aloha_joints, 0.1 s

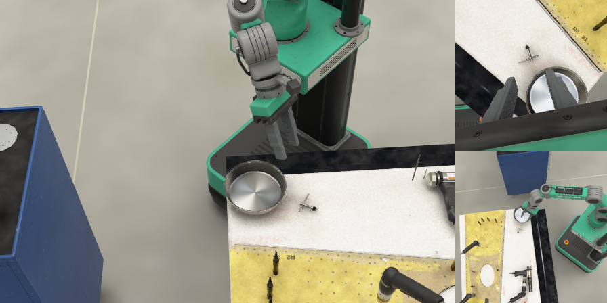R joints -29 13 11 83 -30 52 136, 493 374 157, 9 41 -91, 98 14 16, 44. Torso joints 520. Camera 1230 951 1336, -43 -45 -79, -68 73 -5
[-0.500, 0.232, 0.190, 1.455, -0.529, 0.901, 2.376, 0.40, 0.520]

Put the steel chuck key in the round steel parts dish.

[-0.561, 0.373, 0.172, 1.325, -0.525, 0.950, 2.380, 0.40, 0.520]
